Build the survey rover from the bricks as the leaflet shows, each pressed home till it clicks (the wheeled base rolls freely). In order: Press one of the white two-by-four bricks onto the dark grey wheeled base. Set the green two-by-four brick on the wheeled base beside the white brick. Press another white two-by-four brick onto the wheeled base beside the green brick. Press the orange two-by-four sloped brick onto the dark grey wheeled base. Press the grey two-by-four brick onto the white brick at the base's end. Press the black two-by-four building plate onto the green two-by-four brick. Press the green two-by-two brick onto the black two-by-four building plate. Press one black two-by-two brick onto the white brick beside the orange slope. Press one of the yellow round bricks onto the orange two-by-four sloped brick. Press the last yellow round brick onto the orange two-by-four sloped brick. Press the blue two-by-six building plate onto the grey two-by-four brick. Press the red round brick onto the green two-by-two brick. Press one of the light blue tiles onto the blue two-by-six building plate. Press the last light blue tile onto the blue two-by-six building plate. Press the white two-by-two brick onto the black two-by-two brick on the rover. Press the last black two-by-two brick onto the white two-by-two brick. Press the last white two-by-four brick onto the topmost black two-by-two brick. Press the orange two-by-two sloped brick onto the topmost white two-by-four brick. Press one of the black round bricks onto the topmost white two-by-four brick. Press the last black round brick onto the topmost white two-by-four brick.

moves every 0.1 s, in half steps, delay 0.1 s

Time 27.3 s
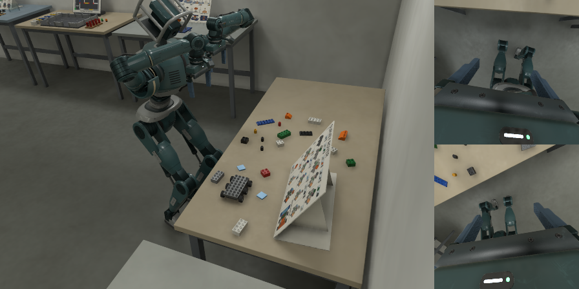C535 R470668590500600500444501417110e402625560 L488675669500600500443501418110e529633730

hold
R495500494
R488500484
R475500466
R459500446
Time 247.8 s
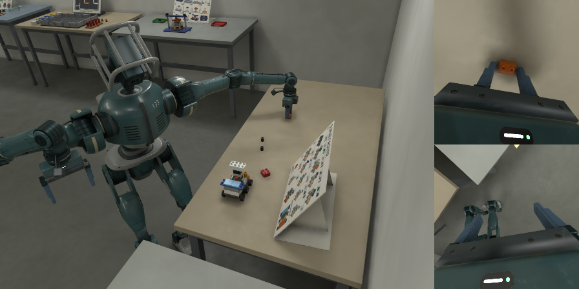C535 R376678448501600500419500442110e312653473 L581749660500600499541501591046e507685650

L500500500500500500460
L500500500500500500460
L500500500500500500460
L500500500500500500467
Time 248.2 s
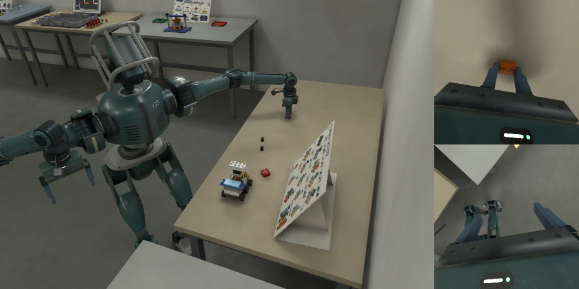C535 R376678448501600500419500442110e312653473 L581749660500600499541501591031e507685651

hold
hold
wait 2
L498486496500504500500
L496474491500508500500
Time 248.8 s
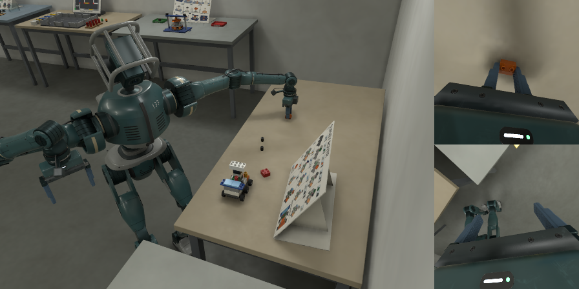C535 R376678448501600500419500442110e312653473 L581749660500600499541501591030e507685651

L489470481500518500500e484510517
L484472470501528502500e482510518
L481480465500536500500e478512519
L477486462498538501500
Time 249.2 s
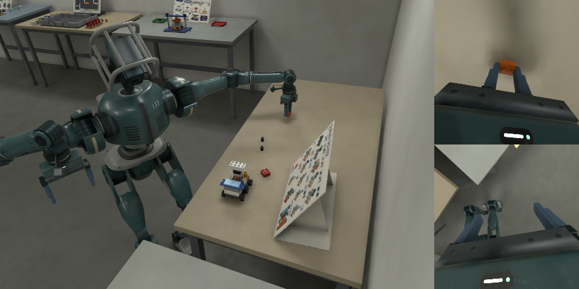C535 R376678448501600500419500442110e312653473 L578743655500600500555500584030e504686654

L477490460498538501500
L478492459501538502500
L479492461500538500500
L477492462498538501500
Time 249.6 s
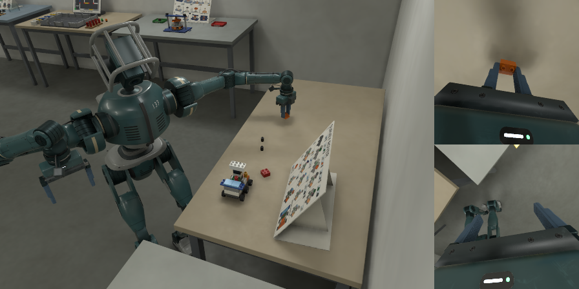C535 R376678448501600500419500442110e312653473 L574741647500600500576500565030e500687657

L477490462498538501500
L479490461500538500500
L478492459500538500500
L477492460501538502500
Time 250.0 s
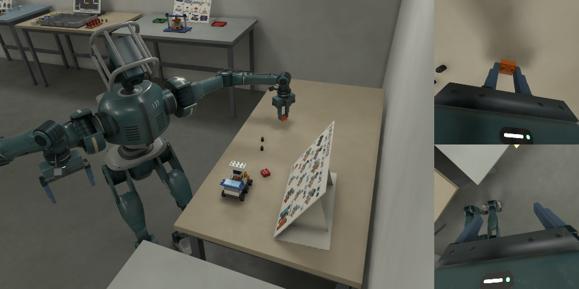C535 R376678448501600500419500442110e312653473 L570739640500600499590500544030e497688659

L477490462499538503500e496506502
L479490461498538501500
L479492461500538500500
L477490462500538500500
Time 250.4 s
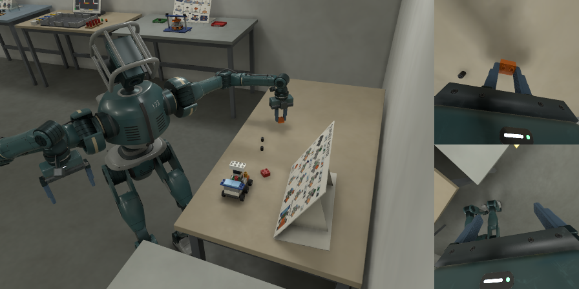C535 R376678448501600500419500442110e312653473 L565737630500600499599500514030e496688660

L479490461500538500500
L479492461498538501500
L478492459498538501500
L477490462500538500500e505504496
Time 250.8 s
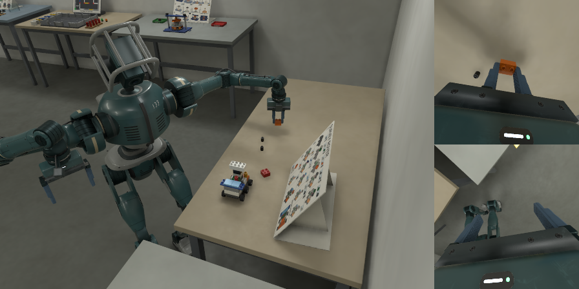C535 R376678448501600500419500442110e312653473 L560735622500600499599500486030e496688660

L477490462500538500500
L479492461500538500500
L478492459500540500500
L478490459500540500500
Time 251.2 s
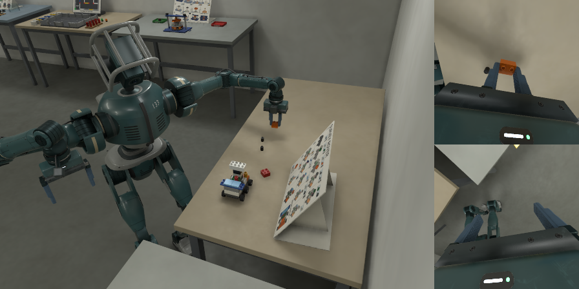C535 R376678448501600500419500442110e312653473 L555733614500600500591500459030e496688660

L477490462500538500500
L477490462498538501500
L477490462498538501500
L479490461500538500500e513500489
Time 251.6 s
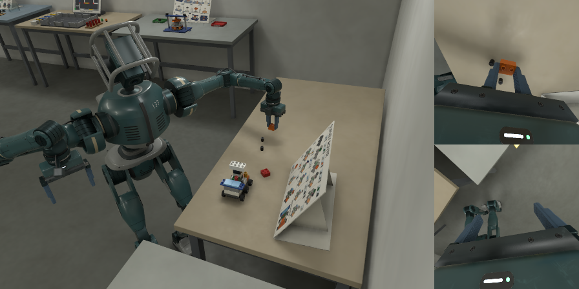C535 R376678448501600500419500442110e312653473 L551731606500600499576500435030e498686659

L479490461500538500500
L479490461500538500500
L477490462500538500500
L477492462500538500500
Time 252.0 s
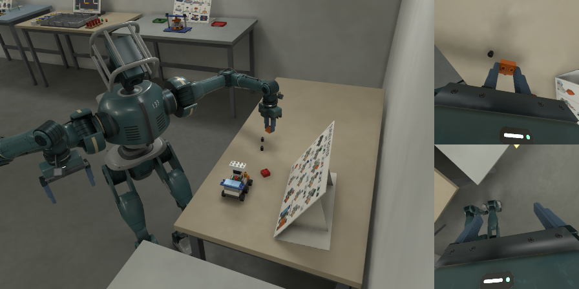C535 R376678448501600500419500442110e312653473 L546729598500600500554500416030e500686657

L477492462501538502500
L477490462501538502500
L479490461498538501500
L479490461498538501500
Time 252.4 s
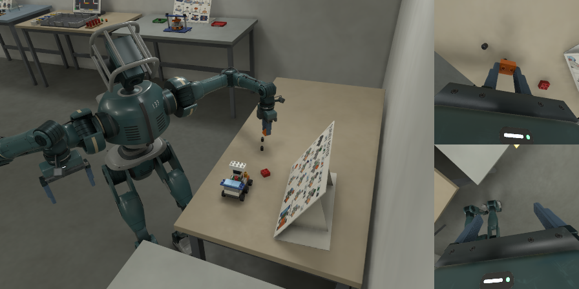C535 R376678448501600500419500442110e312653473 L542727591499600500532501405030e504683654

L479490461500538500500
L477490462500538500500
L477490462500538500500
L477492462500538500500
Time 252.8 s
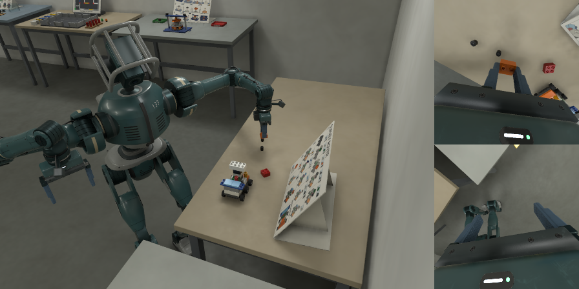C535 R376678448501600500419500442110e312653473 L537725581499600500501500400030e508681650

L477492462500538500500
L479490461500538500500
L479490461498538501500
L479490461498538501500
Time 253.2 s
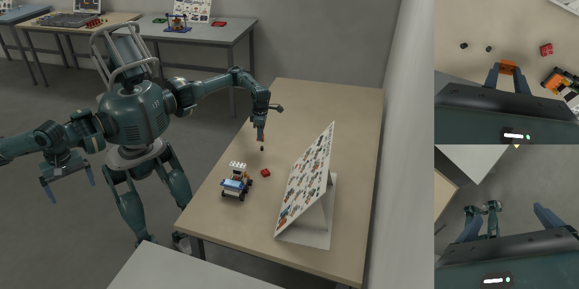C535 R376678448501600500419500442110e312653473 L533723574499600501477500403030e512679645

L479490461499538498500
L477490462499538498500
L477492462500538500500
L477492462501538502500
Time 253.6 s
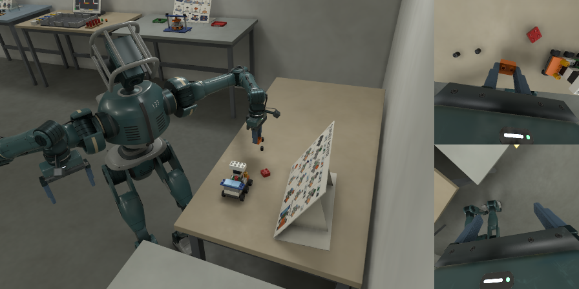C535 R376678448501600500419500442110e312653473 L528721565500600500447500415030e516676639

L479490461500538500500
L479490461500538500500
L477490462500538500500e514480464
L477490462500538500500e514476464
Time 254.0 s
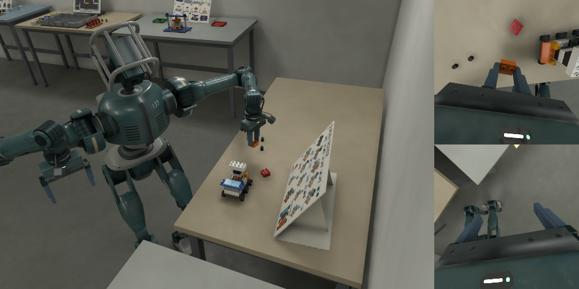C535 R376678448501600500419500442110e312653473 L524719558500600500428500431030e520673632

L479490461500538500500
L479492461500538500500
L479492461498538501500
L479490461498538501500
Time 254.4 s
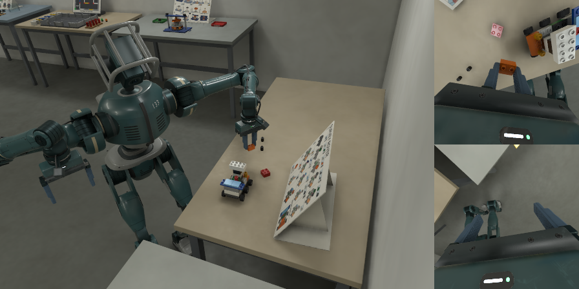C535 R376678448501600500419500442110e312653473 L519717549500600501410500457030e523669624

L477490462500538500500
L477490462499538498500
L479490461499538498500
L479490461500538500500
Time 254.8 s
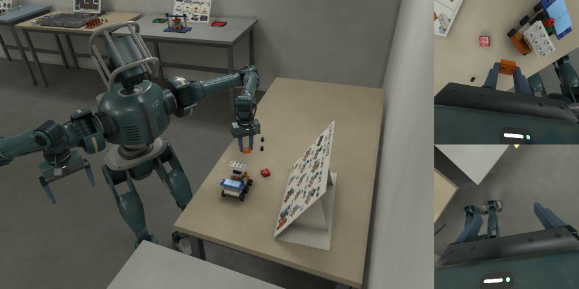C535 R376678448501600500419500442110e312653473 L514715541500600500401500483030e525666616

L479490461500538500500e503482456
L477492462500538500500e502480457
L477490462500538500500
L480492463500538500500
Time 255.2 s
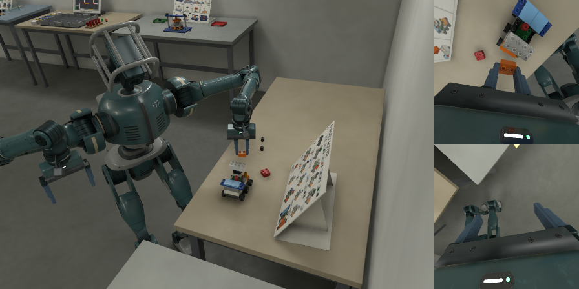C535 R376678448501600500419500442110e312653473 L510713532500600501401500512030e526663606

L480496463500536500500
L482502467500534500500
L486510476500524500500
L491518486498514501500
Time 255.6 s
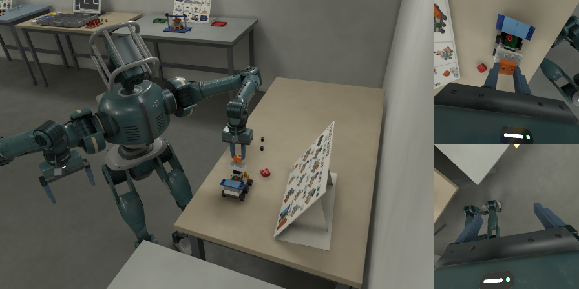C535 R376678448501600500419500442110e312653473 L506713525500600501407500537030e526661597

L497514493
hold
L500500500
hold
hold
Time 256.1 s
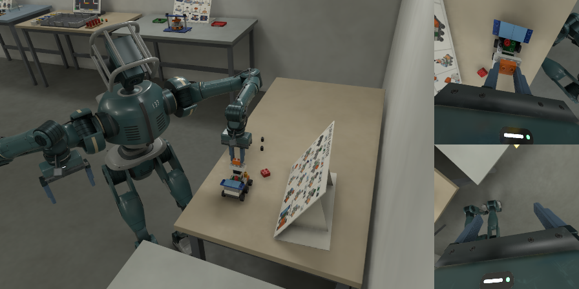C535 R376678448501600500419500442110e312653473 L505715524500600500408500540030e526662596

L500502500
L502504499
L502504499
L500504500
L500504500
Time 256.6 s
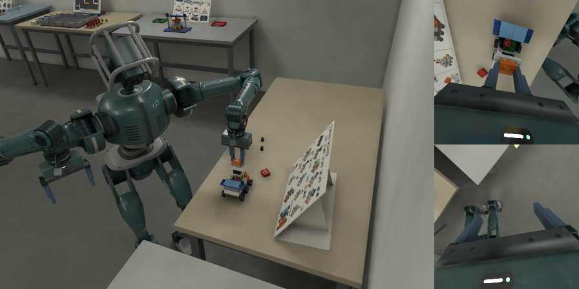C535 R376678448501600500419500442110e312653473 L505715524500600500408500540030e526662596

L500506500
L500506500
L500506500
hold
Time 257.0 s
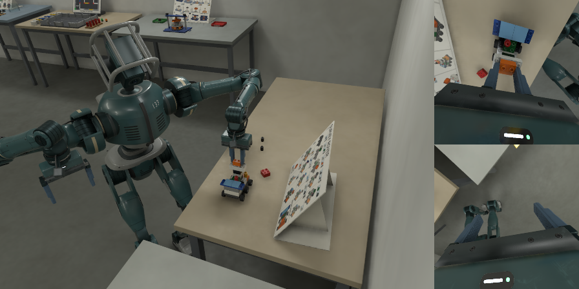C535 R376678448501600500419500442110e312653473 L505716524500600500408500540030e526662596

L500504500502502499500
hold
hold
L501502502
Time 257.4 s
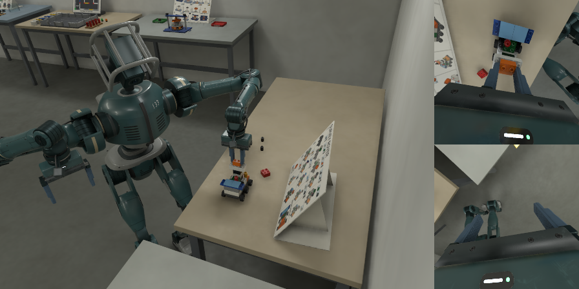C535 R376678448501600500419500442110e312653473 L505716523500600500409500541030e526662595

L501498502
L500496500
L499494498
hold
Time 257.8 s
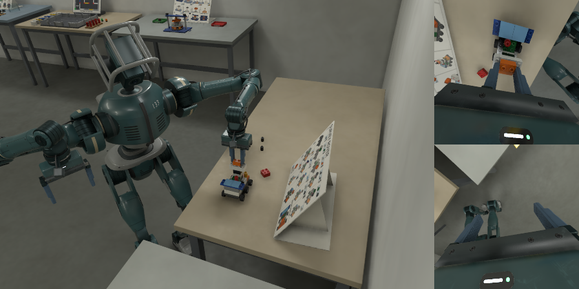C535 R376678448501600500419500442110e312653473 L505716524500600501409500541030e526662595

L500498500
hold
hold
L499500503
L499502503500498500500
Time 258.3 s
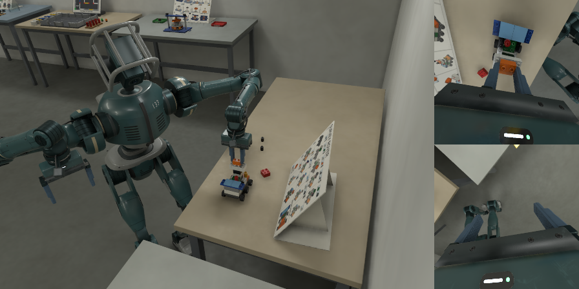C535 R376678448501600500419500442110e312653473 L505715523500600501409500541030e526662595

L499504503
L500506500
L500506500
L500504500
